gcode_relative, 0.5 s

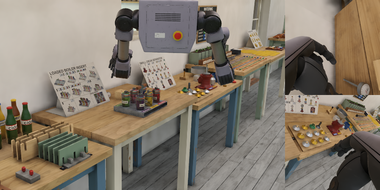R 496 -330 317, 6 0 -100, 100 0 6, 96, tips 15 -12 123, 26 105 124, 5 106 125, -16 106 122, -40 102 103. L 596 377 169, -4 34 -94, -100 0 5, 45, tips 15 -4 125, 24 -84 126, 5 -44 74, -11 -40 66, -27 -37 59. Base. Camera -1772 4 709, 96 6 -28, 7 -100 2

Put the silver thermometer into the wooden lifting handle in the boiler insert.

T2 G91 G1 X-2.5 Y10.2 Z-40.6 A3.0 B4.9 C-20.0 S38.3
T2 M100 (thumb) 0.3 -4.0 -0.4
T2 M100 (index) 0.0 1.4 -0.2
T2 M100 (middle) 0.0 1.0 0.0
T2 M100 (ring) 0.1 1.2 0.6
T2 M100 (little) 0.3 0.1 1.2
